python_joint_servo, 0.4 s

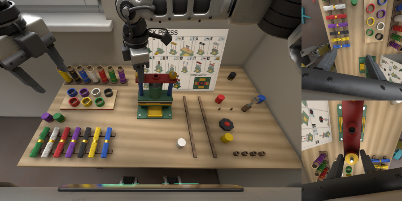R joints 99 5 -100 81 -80 82 150, 441 40 226, 0 0 -100, -97 -25 0, 41. L joints 102 67 -85 124 -76 101 -51, 344 259 309, -1 0 -100, 94 -33 -1, 70. Torso joints 433. Base. Head 0 55. Camera 112 0 535, 57 0 -82, 0 -100 0
right.servo_j([1.726, 0.094, -1.747, 1.417, -1.393, 1.436, 2.620])
right.gripper.move(0.041)
left.servo_j([1.788, 1.170, -1.477, 2.163, -1.329, 1.769, -0.885])
left.gripper.move(0.070)
torso.move(0.433)
base.move(0.000, 0.000, 0.000)
head.move(0.001, 0.961)

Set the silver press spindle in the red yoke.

right.servo_j([1.775, 0.151, -1.715, 1.462, -1.358, 1.480, 2.601])
left.servo_j([1.789, 1.168, -1.477, 2.163, -1.329, 1.770, -0.884])
